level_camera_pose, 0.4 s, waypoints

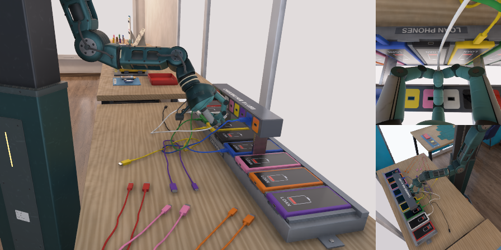R 131 311 873, 73 67 16, 14 -37 92, 9, tips 0 -14 137, 13 8 137, 8 -5 127. Base. Camera 412, 2 36 93, 100 -4 0
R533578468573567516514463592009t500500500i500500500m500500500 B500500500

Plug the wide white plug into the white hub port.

R534578468573567516514463592000t501519484i480480475m491506511 B500500501
